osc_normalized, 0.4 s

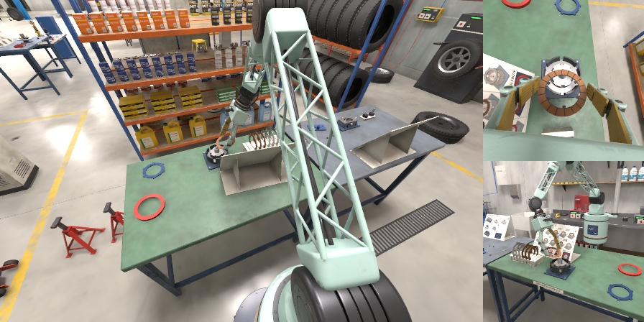R 924 -61 1009, 10 44 -89, 99 -16 3, 125. Base. Camera 56 179 1712, 66 -27 -71, -38 -93 0

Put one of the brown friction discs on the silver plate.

[0.032, 0.296, -0.170, 0.291, -0.008, 0.009, -0.35, 0.000, 0.000, 0.000]
